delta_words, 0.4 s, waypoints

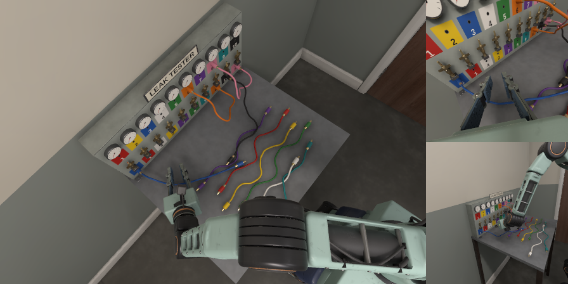R -204 845 227, -27 51 82, 95 0 32, 29. Base. Camera 938, -9 93 36, 100 10 0

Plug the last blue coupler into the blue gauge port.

R right 106 down 6 away 7 tipnear 2 cw 30 B500500500
